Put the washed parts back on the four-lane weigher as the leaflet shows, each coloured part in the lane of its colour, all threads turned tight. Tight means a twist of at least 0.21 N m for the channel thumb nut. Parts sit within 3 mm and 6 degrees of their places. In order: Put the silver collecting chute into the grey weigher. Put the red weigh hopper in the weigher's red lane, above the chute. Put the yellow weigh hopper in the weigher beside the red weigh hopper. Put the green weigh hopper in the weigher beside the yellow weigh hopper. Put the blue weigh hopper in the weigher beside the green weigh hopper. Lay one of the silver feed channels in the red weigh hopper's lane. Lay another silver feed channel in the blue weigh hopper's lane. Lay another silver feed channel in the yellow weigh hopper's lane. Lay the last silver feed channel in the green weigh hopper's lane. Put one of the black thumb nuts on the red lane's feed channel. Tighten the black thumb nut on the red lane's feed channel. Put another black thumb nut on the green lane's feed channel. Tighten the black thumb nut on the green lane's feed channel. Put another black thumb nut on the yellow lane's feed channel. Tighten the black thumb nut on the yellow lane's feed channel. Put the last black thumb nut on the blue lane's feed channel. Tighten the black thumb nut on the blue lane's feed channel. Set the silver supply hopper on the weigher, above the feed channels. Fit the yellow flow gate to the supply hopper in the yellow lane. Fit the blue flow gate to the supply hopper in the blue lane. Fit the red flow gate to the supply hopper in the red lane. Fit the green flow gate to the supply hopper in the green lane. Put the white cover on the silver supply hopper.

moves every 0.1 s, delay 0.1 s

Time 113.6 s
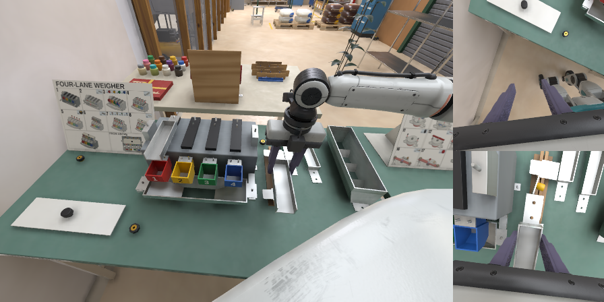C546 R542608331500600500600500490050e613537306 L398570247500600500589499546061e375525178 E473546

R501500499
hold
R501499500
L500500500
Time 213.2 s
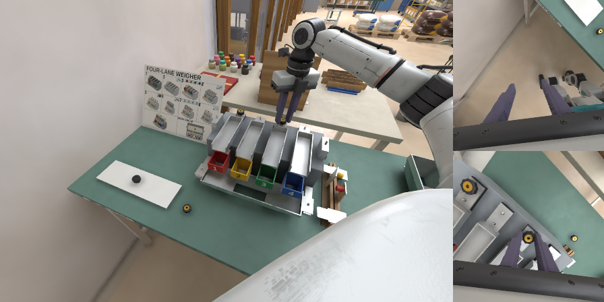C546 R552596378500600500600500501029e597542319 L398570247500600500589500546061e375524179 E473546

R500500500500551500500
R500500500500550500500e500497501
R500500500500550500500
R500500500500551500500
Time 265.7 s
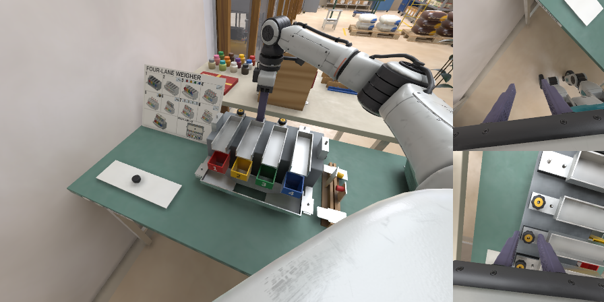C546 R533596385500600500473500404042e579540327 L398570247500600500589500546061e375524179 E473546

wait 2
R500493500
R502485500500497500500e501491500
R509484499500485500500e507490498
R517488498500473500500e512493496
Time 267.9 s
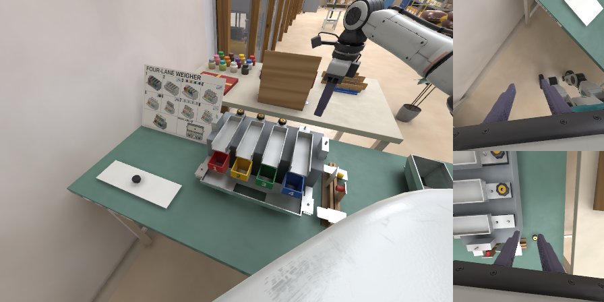C546 R586587379500600500540500591042e609535310 L398570247500600500589500546061e375524179 E473546

R530508497500450500500
R530510497500449500500
R531515497501449500500
R529523497501452500500
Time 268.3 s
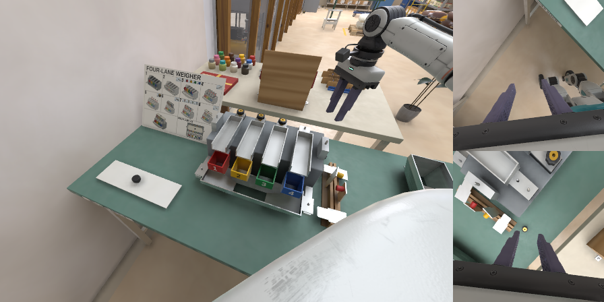C546 R599592378500600500466500594042e614536305 L398570247500600500589500546061e375524179 E473546

R523538497500461500500
R517552498500472500500
R509560500500484499500
R503560500
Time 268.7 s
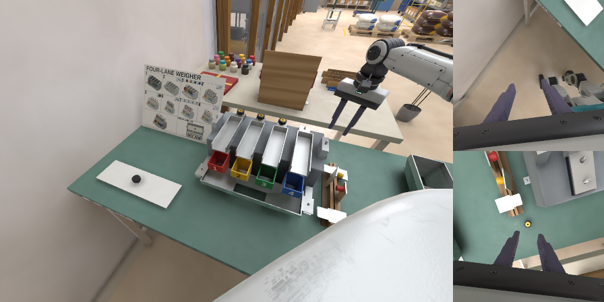C546 R607613377500600499429500571042e616540303 L398570247500600500589500546061e375524179 E473546

R500555500
R500547500e494508505
R499535500
R499523501
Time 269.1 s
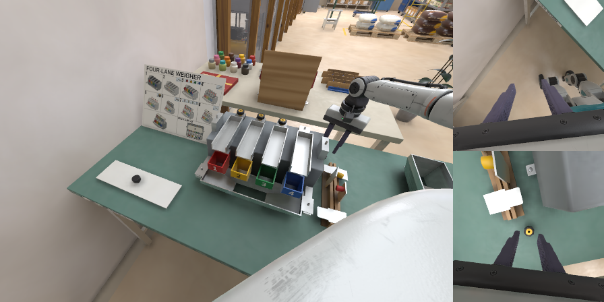C546 R607634377500600500429501570042e613544305 L398570247500600500589500546061e375524179 E473546

R500512500
hold
hold
hold
hold
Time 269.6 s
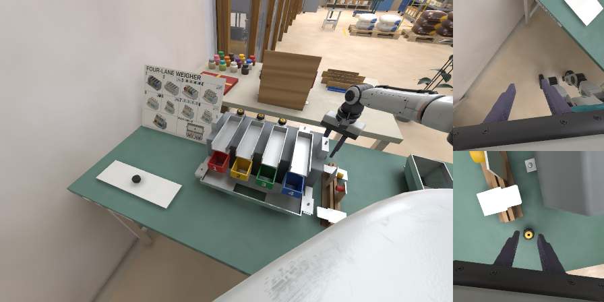C546 R607637377500600500429500570042e612545306 L398570247500600500589500546061e375524179 E473546

R500500500
R500504500
R500510500500500501500
R500513500
R500513500
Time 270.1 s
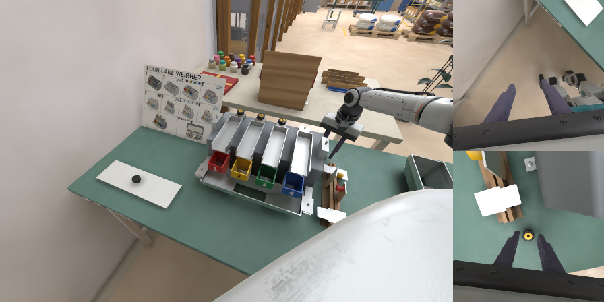C546 R607640377500600500429500570042e611547307 L398570247500600500589500546061e375524179 E473546

R500509500
R500504500
R500501500
hold
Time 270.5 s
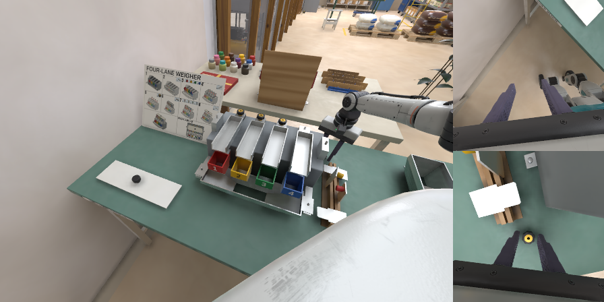C546 R607643377500600500429500570042e611548307 L398570247500600500589500546061e375524179 E473546

hold
R500500500501500500494
hold
R500500500500500500500
R500500500
R500500500500500500494
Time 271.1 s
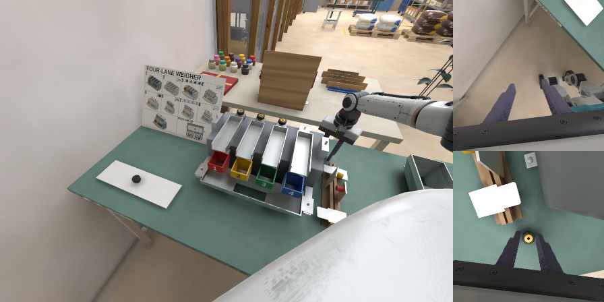C546 R607643377500600500429499570036e611547307 L398570247500600500589500546061e375524179 E473546

hold
R500500500500500500494
hold
hold
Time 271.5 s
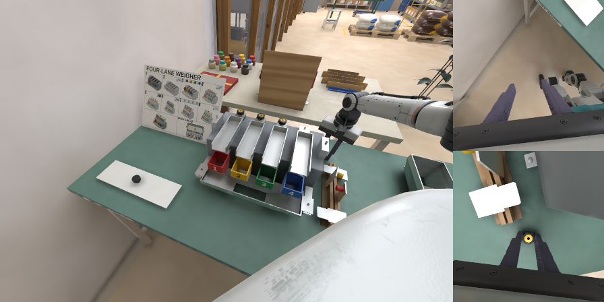C546 R607643377500600501429499570028e611547307 L398570247500600500589500546061e375524179 E473546

hold
R500500500500500500494
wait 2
R500493500
R500485500
R500476500
R500467500
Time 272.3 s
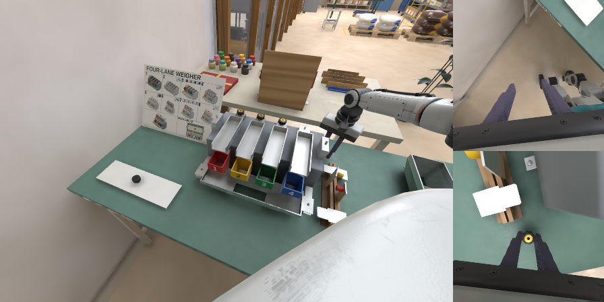C546 R607637377500600501429499570028e613545305 L398570247500600500589500546061e375524179 E473546

R500457500
R499449500499499500500
R496445499499496500500
R490446498500492500500
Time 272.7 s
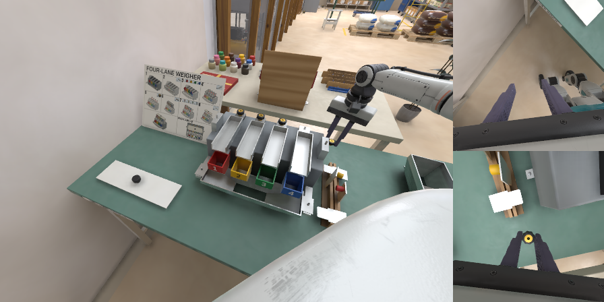C546 R606615377500600501427499568028e616540302 L398570247500600500589500546061e375524179 E473546

R479450495500483500500
R467456494499474500500
R458465493499467500500
R452473491499462500500e493493509 Le500501500
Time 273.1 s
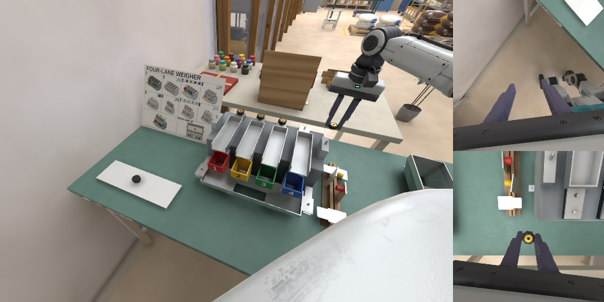C546 R593596375500600501407500538028e616537303 L398570247500600500589500546061e375524179 E473546

R451478490499461500500
R454481491500463501500
R463490493500471501500
R473499496499479501500
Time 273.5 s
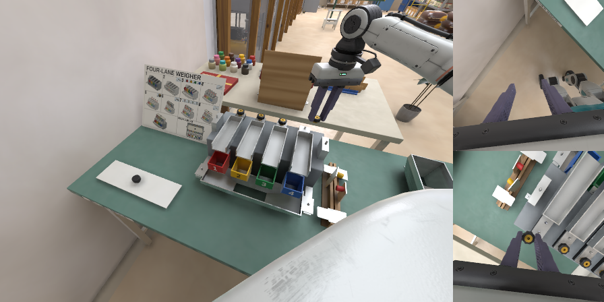C546 R574588371500600500401500485028e612535307 L398570247500600500589500546061e375524179 E473546

R486507498499489500500
R496511499500497500500
R500508500
hold
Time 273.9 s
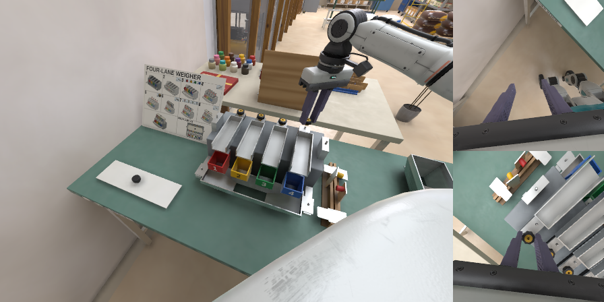C546 R570591370500600500403500475028e611536308 L398570247500600500589500546061e375524179 E473546

hold
hold
R501502500
R501503500
R500504500
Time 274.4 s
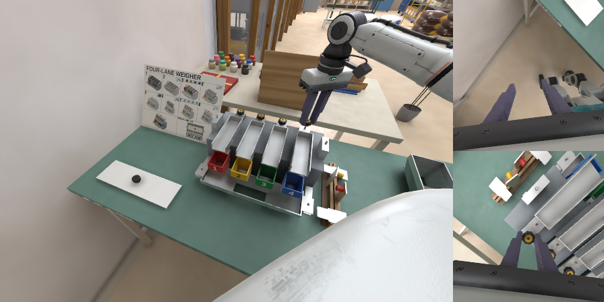C546 R570592370500600500403500476028e611536308 L398570247500600500589500546061e375524179 E473546

R500504500
R500504500
R500504500
R500504500
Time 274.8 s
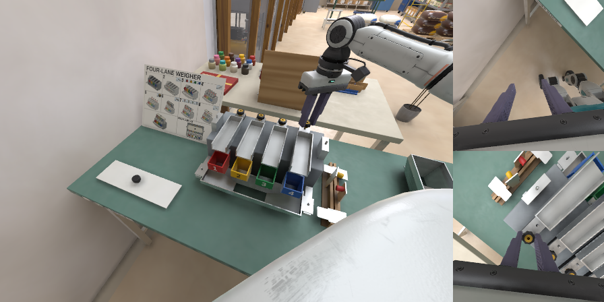C546 R570594370500600500403500476028e611537308 L398570247500600500589500546061e375524179 E473546

R500504500
R500504500
R500504500
hold
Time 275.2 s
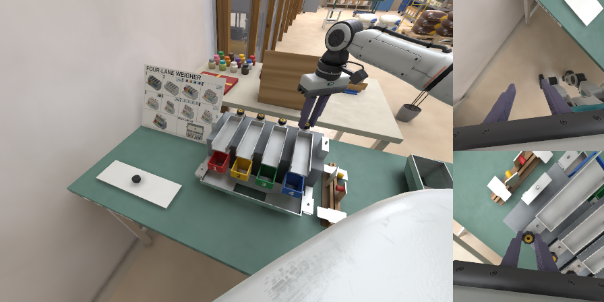C546 R570595370500600500403500476028e611537308 L398570247500600500589500546061e375524179 E473546

hold
hold
R500502500500522500500
R500502500500544500500
R500502500500553500500
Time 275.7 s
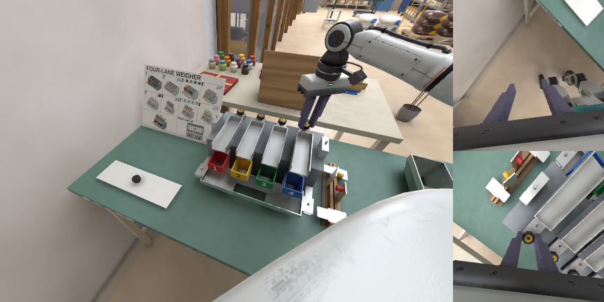C546 R570595370499600500400499498028e611537308 L398570247500600500589500546061e375524179 E473546

R500502500500554500500
R500502500500554500500e502498500
R500502500500554500500
R500502500500554500500
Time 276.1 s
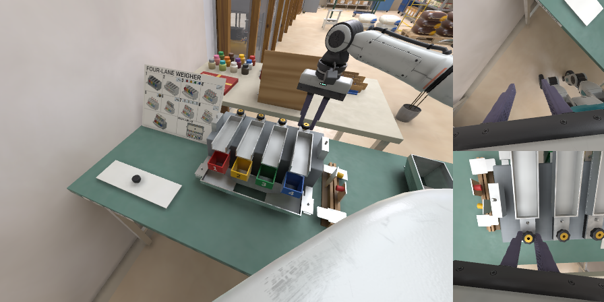C546 R570595370499600501429499570028e612537308 L398570247500600500589500546061e375524179 E473546

R500502500500554500500
R500502500500554500500
R500502500500554500500
R500502500500554500500
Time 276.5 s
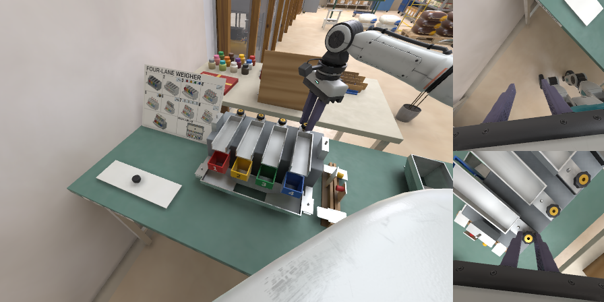C546 R570595370500600501501499600028e611538308 L398570247500600500589500546061e375524179 E473546

R500502500500554500500e500498501
R500502500500554500500
R500502500500554500500
R500502500500553500500
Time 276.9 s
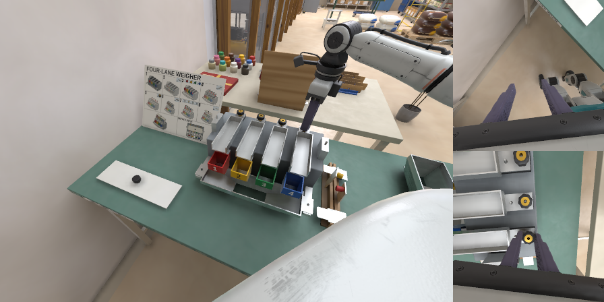C546 R570596370501600501573499568028e611538308 L398570247500600500589500546061e375524179 E473546

R500502500500553500500
R500502500500554500500
R500502500500554500500e500498501
R500502500500554500500
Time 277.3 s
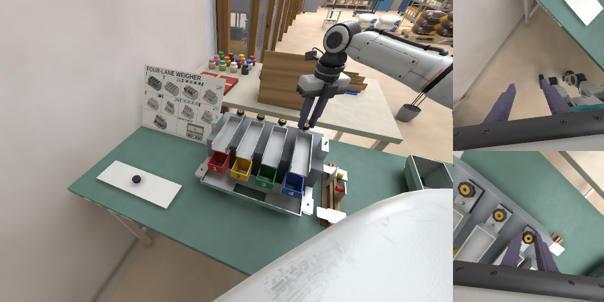C546 R570596370501600500600499495028e611538308 L398570247500600500589500546061e375524179 E473546

R500502500500554500500
R500502500500553500500
R500502500500553500500
R500502500500554500500
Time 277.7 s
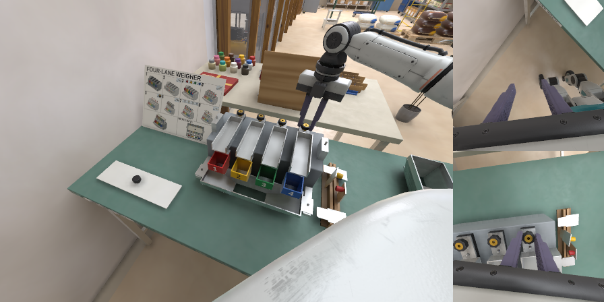C546 R570596370501600499566499425028e611538308 L398571247500600500589500546061e375525179 E473546

R500502500500554501500e501498499 Le500501500
R500501500500554501500
R500501500500554500500
R500501500500553500500
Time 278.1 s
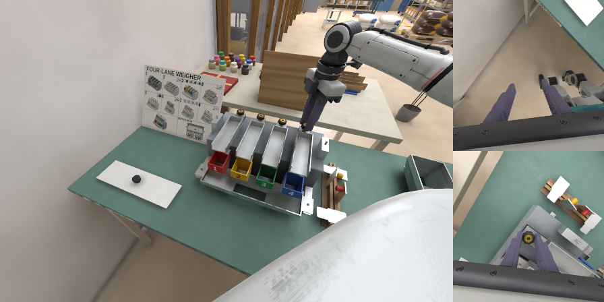C546 R570596370500600499491499400028e611538308 L398570247500600500589500546061e375524179 E473546

R500501500500549500500
R500501500500531500500
R500501500500511500500
hold
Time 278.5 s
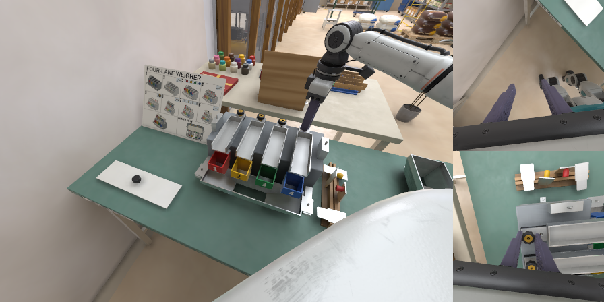C546 R570596370499600500439499421028e611538308 L398570247500600500589500546061e375524179 E473546

hold
R500501500500500500510
R500501500500500500509
hold
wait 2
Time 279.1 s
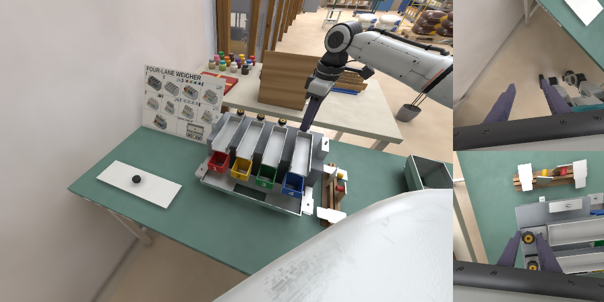C546 R570596370499600499438499421037e611538308 L398570247500600500589500546061e375524179 E473546

hold
R500500500500488500500
R500499500500468500500
R500499500500453500500e500497501
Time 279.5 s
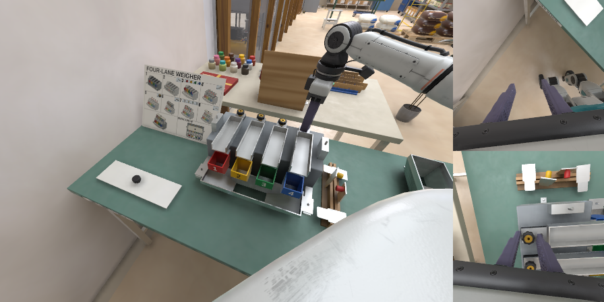C546 R570596370500600499457499410037e611538308 L398570247500600500589500546061e375524179 E473546

R500499500500449500500
R500500500500448500500
R500500500500448500500
R500500500500448500500
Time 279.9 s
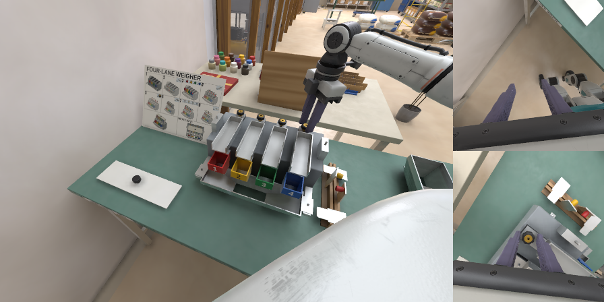C546 R570596370500600499533499406037e611538308 L398571247500600500589500546061e375525179 E473546

R500500500500448500500
R500500500500448500500
R500500500500448500500e501498501
R501500500500448500500
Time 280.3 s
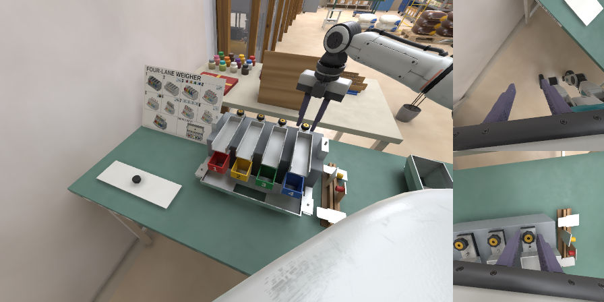C546 R570596370500600500590499457037e611538308 L398570247500600500589500546061e375524179 E473546

R501500500500449500500
R500500500500449500500
R500500500500448500500
R500500501500448499500
